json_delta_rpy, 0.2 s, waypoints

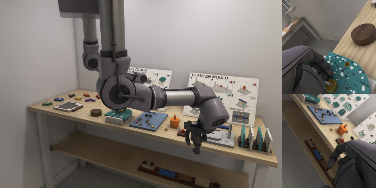R 358 -156 85, -1 2 -100, 30 95 2, 20, tips 15 22 108, 23 71 110, 5 43 74, -11 40 66, -27 38 59. L 222 404 58, 0 0 -100, 95 30 0, 37, tips 15 -22 124, 23 -74 125, 5 -72 125, -11 -41 62, -27 -38 56. Base. Camera -83 -730 511, 34 89 -28, 94 -35 2

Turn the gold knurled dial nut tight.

{"right": {"position": {"x": -0.2, "y": -0.2, "z": -0.2}, "thumb": {"thumb_x": -0.1, "thumb_y": -0.2, "thumb_z": -0.2}, "index": {"index_x": 0.1, "index_y": -0.2, "index_z": -0.1}, "middle": {"middle_x": 0.0, "middle_y": 0.3, "middle_z": -0.4}, "ring": {"ring_x": 0.0, "ring_y": 0.0, "ring_z": 0.1}, "little": {"little_x": -0.2, "little_y": -0.2, "little_z": -0.4}}, "left": {"position": {"x": -0.1, "y": 0.1, "z": 0.0}, "rotation": {"roll": 0.0, "pitch": 0.0, "yaw": 3.3}, "grip": 0.36, "thumb": {"thumb_x": 0.1, "thumb_y": 0.0, "thumb_z": 0.0}, "index": {"index_x": -0.2, "index_y": 1.5, "index_z": 0.1}, "middle": {"middle_x": 0.0, "middle_y": 0.2, "middle_z": 0.0}, "ring": {"ring_x": -0.1, "ring_y": 0.3, "ring_z": 2.1}, "little": {"little_x": -0.1, "little_y": 0.6, "little_z": 2.5}}, "base": {"forward": 0.0, "left": 0.2, "turn_left": 0.0}}
